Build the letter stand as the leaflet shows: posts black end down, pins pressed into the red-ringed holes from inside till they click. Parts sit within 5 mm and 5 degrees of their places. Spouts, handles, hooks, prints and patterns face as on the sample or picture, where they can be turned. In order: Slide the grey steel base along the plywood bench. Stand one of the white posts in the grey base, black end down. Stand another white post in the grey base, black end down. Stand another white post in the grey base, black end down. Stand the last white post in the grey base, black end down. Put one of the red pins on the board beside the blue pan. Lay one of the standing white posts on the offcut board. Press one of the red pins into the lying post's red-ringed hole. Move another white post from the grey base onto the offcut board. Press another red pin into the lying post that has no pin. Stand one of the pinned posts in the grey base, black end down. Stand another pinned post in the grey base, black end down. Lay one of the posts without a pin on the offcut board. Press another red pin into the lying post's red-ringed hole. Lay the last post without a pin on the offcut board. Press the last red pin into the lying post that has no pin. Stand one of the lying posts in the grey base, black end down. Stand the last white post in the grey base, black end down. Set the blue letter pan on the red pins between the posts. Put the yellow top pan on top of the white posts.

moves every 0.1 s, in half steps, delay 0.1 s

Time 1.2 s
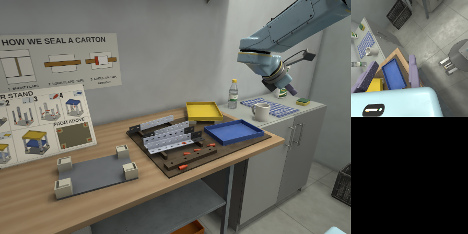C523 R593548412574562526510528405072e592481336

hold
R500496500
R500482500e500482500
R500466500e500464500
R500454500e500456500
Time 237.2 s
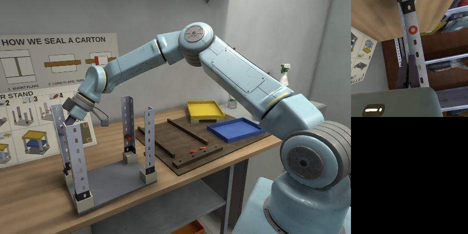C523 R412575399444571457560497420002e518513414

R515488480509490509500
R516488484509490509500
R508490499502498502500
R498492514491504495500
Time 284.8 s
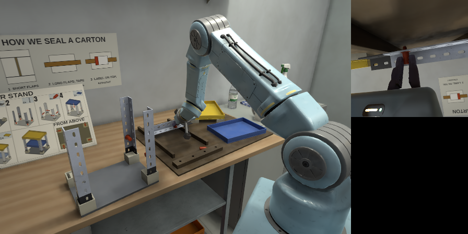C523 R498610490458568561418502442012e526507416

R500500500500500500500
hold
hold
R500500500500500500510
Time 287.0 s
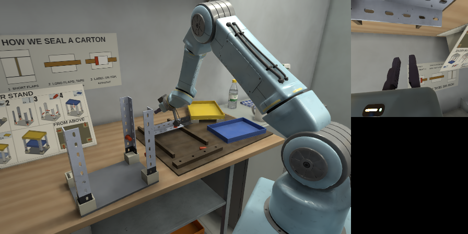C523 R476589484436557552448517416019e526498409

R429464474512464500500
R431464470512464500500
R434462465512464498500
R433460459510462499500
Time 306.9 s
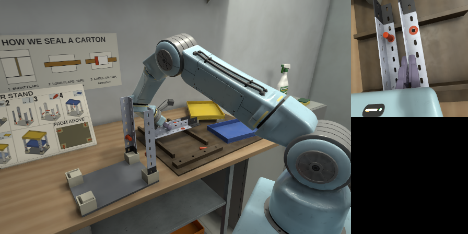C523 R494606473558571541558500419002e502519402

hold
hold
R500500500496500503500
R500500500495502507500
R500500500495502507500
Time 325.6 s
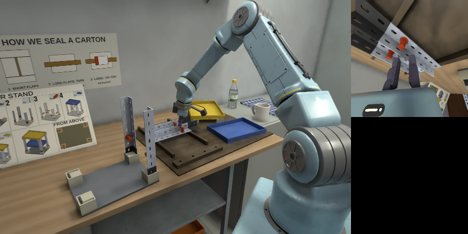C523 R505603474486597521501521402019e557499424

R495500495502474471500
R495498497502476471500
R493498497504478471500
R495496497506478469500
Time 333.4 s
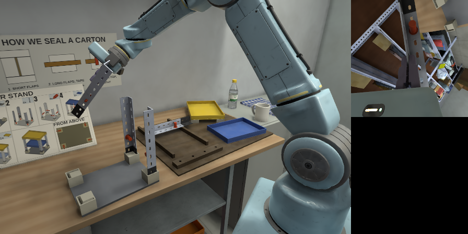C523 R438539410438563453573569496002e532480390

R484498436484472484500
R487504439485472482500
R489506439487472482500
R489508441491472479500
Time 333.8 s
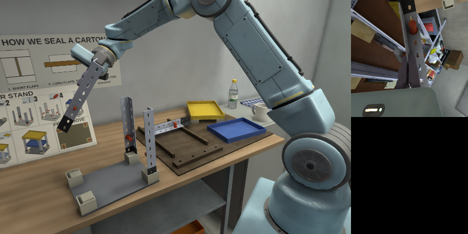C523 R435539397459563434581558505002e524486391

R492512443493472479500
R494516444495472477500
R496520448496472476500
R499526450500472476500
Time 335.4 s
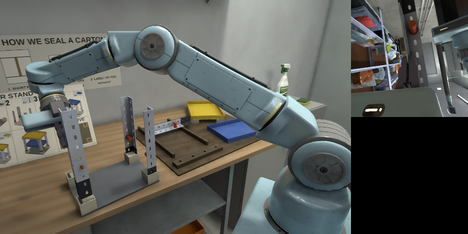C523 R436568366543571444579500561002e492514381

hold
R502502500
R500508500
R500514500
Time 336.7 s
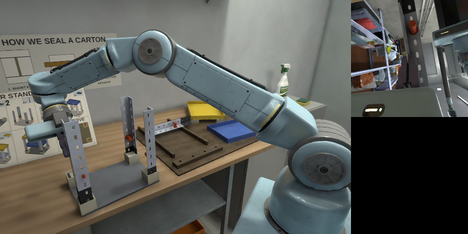C523 R436574366543571444579500561002e491516381

R500514500
R500526500
R500530500
R500526498
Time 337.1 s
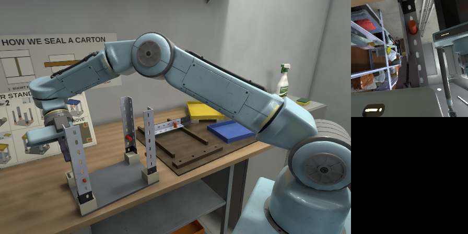C523 R436579366543571444579500561002e490517381

R500520498
hold
hold
R500512500
R500504500
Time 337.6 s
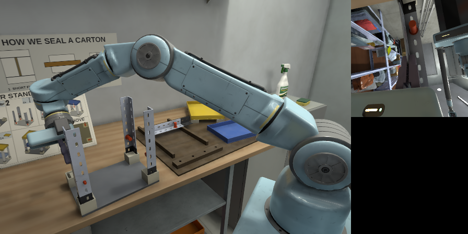C523 R436579366543571444579500561002e490519381

R500502500
hold
hold
R500500500
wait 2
R498500500
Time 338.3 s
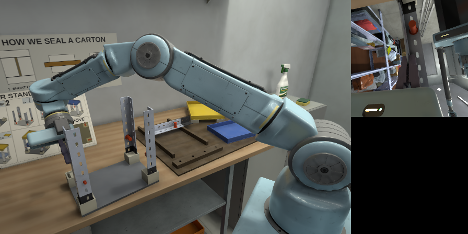C523 R436579366543571444579500561002e490518381

R500498500
hold
hold
hold
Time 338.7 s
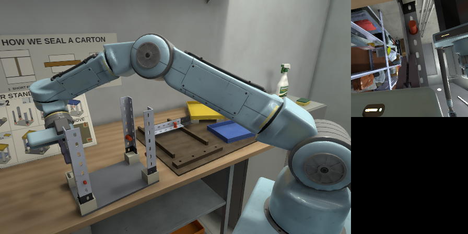C523 R436579366543571444579500561002e490518381

R498500500500500500512
hold
R500500500
hold
hold
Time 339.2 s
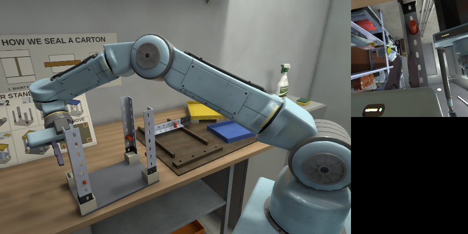C523 R436579366543571444579500561018e490518381

hold
R500502502
R501502506
R496494515
R490484526498500500500
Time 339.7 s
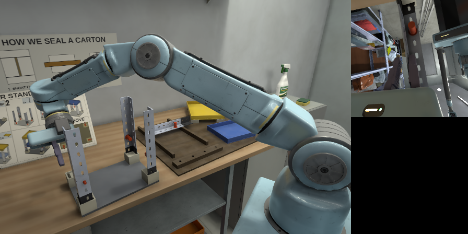C523 R436579367543571444579500561018e490518381

R481474535494504503500
R478466540491510507500
R481462533487514510500
R484460527482518513500
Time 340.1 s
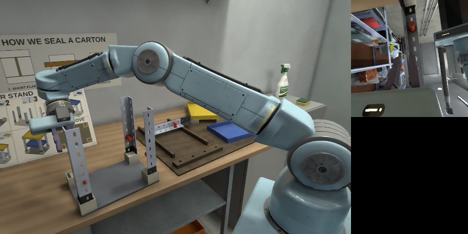C523 R432573375538570439582506557018e490522385

R485462522478522517500
R489462522478524517500
R491462524481526519500
R492464525483526519500
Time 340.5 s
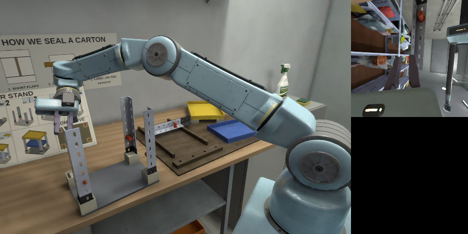C523 R429564380515561422589527538018e497518393

R494464531485528520500
R495468533487528520500
R497470537489530522500
R498472539493530521500e548460521
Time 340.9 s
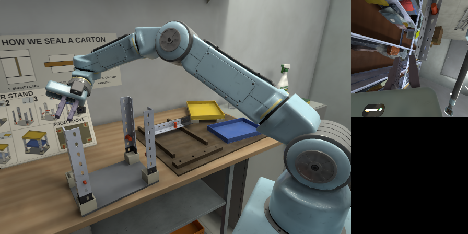C523 R428557386492554416589541518018e503512398

R500472540497532519500
R502474544499532518500
R505478546501532520500
R507482547503532518500
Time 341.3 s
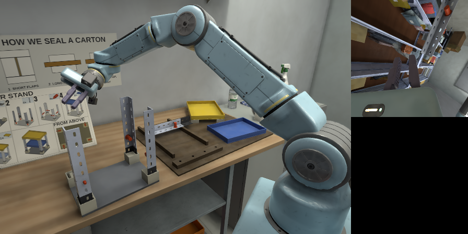C523 R428551395465549420584555497018e513502401

R509484549505532518500
R510486551508532515500
R512488555512534512500
R514490555512532512500
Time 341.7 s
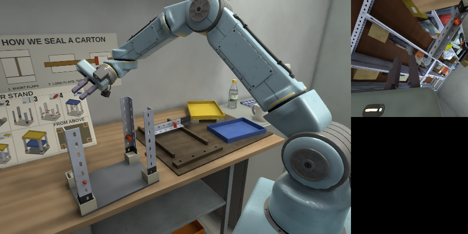C523 R430548408438546437572566478018e525492400

R516494554514532510500
R517498558517532508500
R521498558519532505500
R521502562519532505500
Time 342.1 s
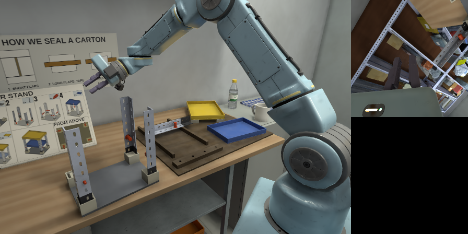C523 R434547420422548459561574471018e531485397

R523504559521532503500
R523506557520532499500
R525508557522530497500
R527510559521530495500
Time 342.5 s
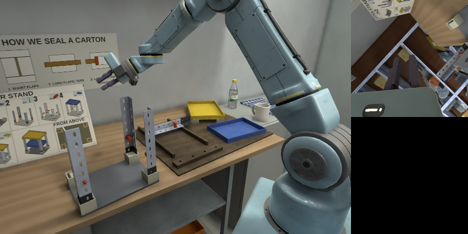C523 R438548431416551483553579469018e534482394

R529512558521530493500
R531514556523528491500
R531516556523528489500
R531520556522528487500
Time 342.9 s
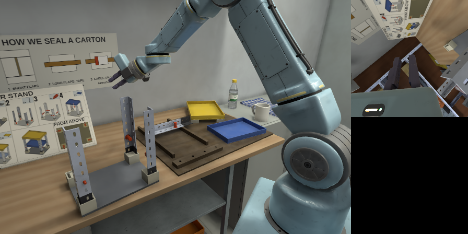C523 R445551444418556510551581471018e536479391

R530520554522528485500
R532522554520528483500e493500497
R534524552519526481500
R536526551519526479500
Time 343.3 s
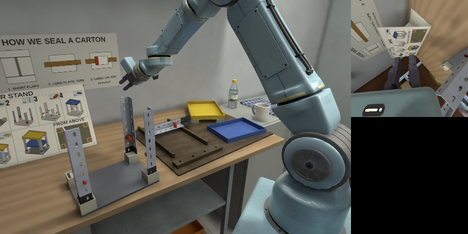C523 R452555456429561535555579472018e534479389

R533526548517526477500
R531526546515526478500
R533530546515524476500
R532532542512524474500
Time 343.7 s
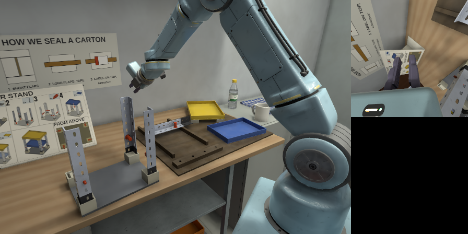C523 R459561467449566555562573471018e529481388

R534532539510524474500
R534532537508524475500
R531536532508524471500
R531536530506524471500
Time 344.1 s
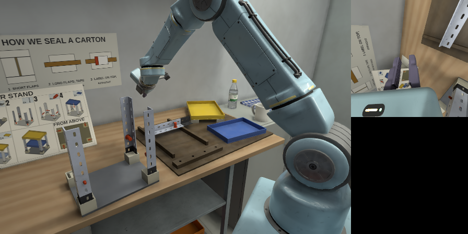C523 R467569476477569568571560462018e523487392

R533538530502524471500
R532538526500524472500
R530540522498524470500
R529540518496524470500
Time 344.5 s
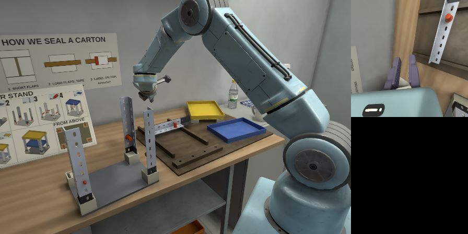C523 R474576482502571571574547451018e519493395

R529544516494524473500
R526544514492524473500
R525544508488524473500
R523544505486522476500
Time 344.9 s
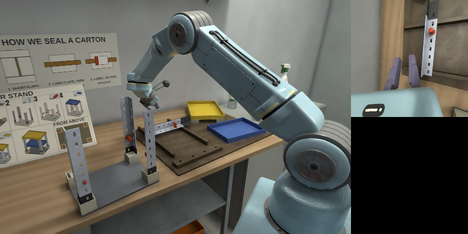C523 R480587485532572562571525434018e510508402

R523544503484522476500
R520548499481524479500
R516546498483520482500
R514542496488516486500
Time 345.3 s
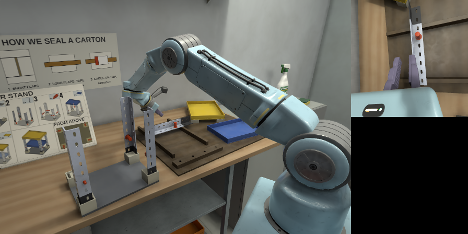C523 R485597485553572546561506421018e505522408

R508532497493510491500
R504522499495506495500
R502510500
R500504500
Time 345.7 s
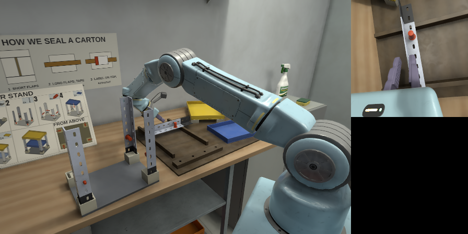C523 R486602485558571540557499418018e503528409

hold
hold
R500508500500500500503
R500520502500500500503
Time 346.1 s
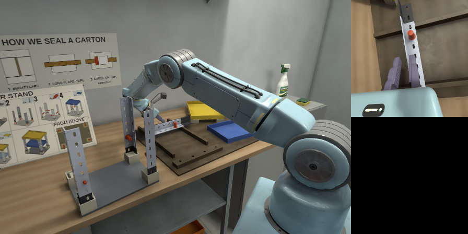C523 R486603485558571540557500418019e503529410

R499532504
R497536505
R497528505
R497514505
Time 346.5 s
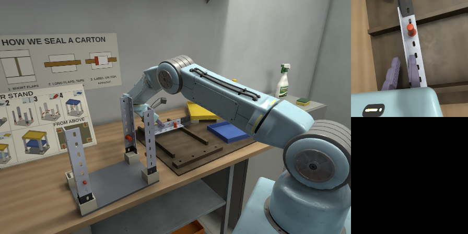C523 R485609486558571540557499418021e502534411

R498506502
hold
R500500500
hold
R500500500500500500479
hold
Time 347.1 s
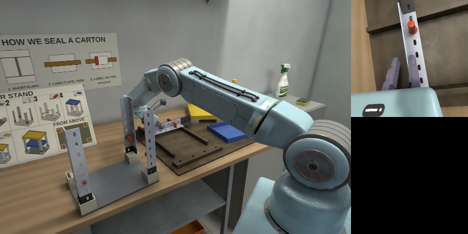C523 R485610486558571540557500418021e502536411

hold
hold
hold
hold
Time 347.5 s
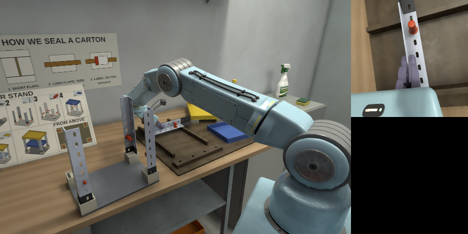C523 R485610486558571540557500418002e502536411

hold
hold
R500490500
R500478498
R495458495501500504500
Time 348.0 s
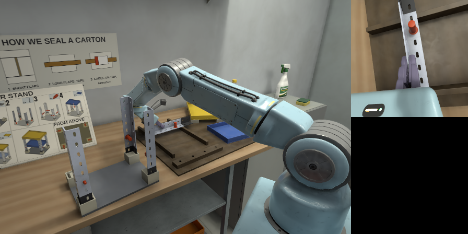C523 R485609486558571540557499418002e502534411

R484444486501500508500
R468434472498500514500
R453434456497500519500
R441434446496500525500
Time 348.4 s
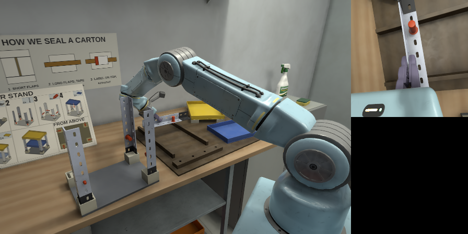C523 R481599483553575540557503418002e503526408

R432436439492500527500
R430436438492498527500
R428440440492496525500
R428440438489494524500
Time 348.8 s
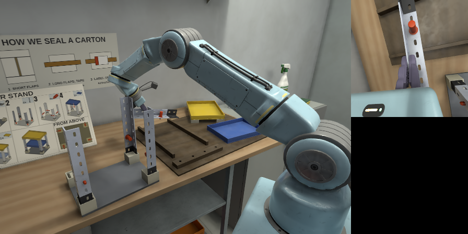C523 R467585471537586536556510418002e506513402

R428438436487494524500
R430438434488494526500
R432442433487492524500
R431446431485492524500
